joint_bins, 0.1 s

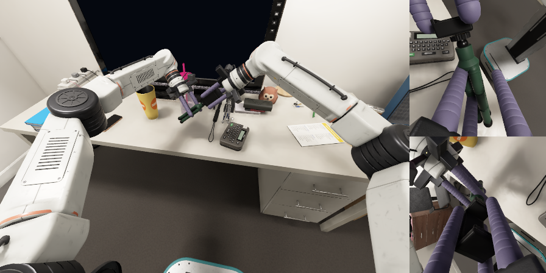R joints 92 24 104 77 -39 -80 -172, 678 93 237, -2 73 -69, 90 -28 -32, 42. L joints 99 29 77 49 19 -132 -27, 670 154 175, -50 -59 -63, -87 32 38, 43. Torso joints 583. Camera 137 15 593, 69 12 -72, 17 -99 0

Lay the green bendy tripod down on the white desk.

130 128 126 128 130 129 136 6 128 128 128 128 128 128 128 75 128
